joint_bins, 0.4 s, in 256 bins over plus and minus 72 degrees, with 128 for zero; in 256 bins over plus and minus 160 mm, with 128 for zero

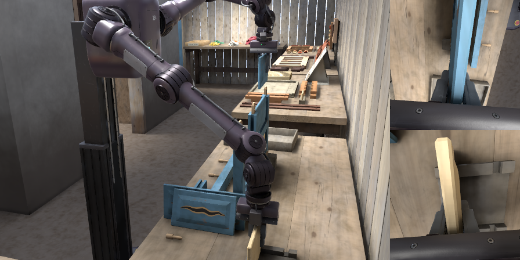R joints 61 11 -146 10 -34 43 38, 590 -352 69, 0 0 -100, 100 0 0, 18. L joints 134 49 -138 97 -74 25 40, 499 332 448, 0 0 -100, -100 0 0, 18. Torso joints 873. Base. Camera 725 -1276 692, -30 90 -30, 95 31 -3

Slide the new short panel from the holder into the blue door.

146 146 157 164 106 99 107 0 128 128 128 129 128 128 128 0 128 128 128 128
